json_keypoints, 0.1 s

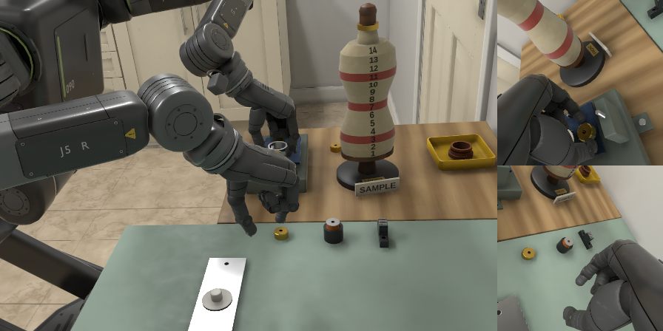R 473 -325 103, 0 0 -100, 82 57 0, 17, tips 15 24 124, 15 70 126, 7 43 74, -10 41 66, -22 39 60. L 467 -45 61, 0 -1 -100, -99 -13 0, 14, tips 16 -26 125, 15 -66 126, 7 -43 70, -9 -40 63, -21 -39 58. Base. Camera 559 -919 518, -15 86 -48, 99 11 -10
{"right": {"points": [473.4, -325.3, 223.1, 457.9, -335.5, 103.1, 488.4, -314.2, 103.1], "thumb": [14.8, 24.2, 124.4], "index": [14.9, 69.5, 125.6], "middle": [6.5, 43.3, 73.6], "ring": [-9.7, 40.7, 65.6], "little": [-21.5, 39.3, 59.6]}, "left": {"points": [467.7, -43.9, 181.1, 450.5, -47.1, 61.1, 484.1, -42.8, 61.0], "thumb": [15.7, -26.0, 124.7], "index": [15.2, -66.3, 125.6], "middle": [6.7, -43.5, 70.0], "ring": [-9.3, -39.8, 62.5], "little": [-21.4, -39.3, 57.7]}, "base": [0.0, 0.0, 0.000]}

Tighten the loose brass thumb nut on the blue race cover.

{"right": {"points": [473.4, -325.3, 222.7, 457.9, -335.5, 102.7, 488.3, -314.1, 102.7], "thumb": [15.0, 24.3, 124.5], "index": [14.7, 69.4, 125.6], "middle": [6.5, 43.4, 73.9], "ring": [-9.7, 40.7, 65.3], "little": [-21.4, 39.4, 59.6]}, "left": {"points": [467.0, -44.7, 181.0, 454.1, -55.0, 60.9, 479.7, -33.6, 61.0], "thumb": [16.2, -26.8, 124.7], "index": [15.2, -66.0, 125.5], "middle": [6.7, -43.5, 71.6], "ring": [-10.3, -39.7, 64.1], "little": [-21.2, -39.4, 58.5]}}
